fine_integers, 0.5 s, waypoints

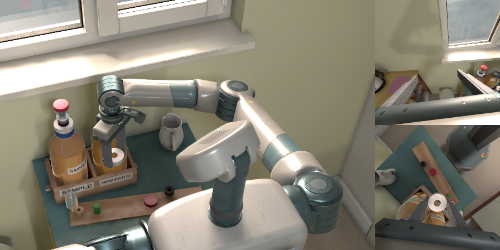R 592 91 217, 0 0 -100, -66 75 0, 55. L 479 518 624, 79 15 -59, 15 -99 -5, 128. Base. Camera -583 375 1598, 64 -28 -72, -36 -93 5
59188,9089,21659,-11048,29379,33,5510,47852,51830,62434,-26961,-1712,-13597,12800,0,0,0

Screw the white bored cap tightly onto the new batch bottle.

67138,8287,31938,-10397,29597,21,4502,47848,51818,62476,-26955,-1700,-13586,12800,8,-14,2
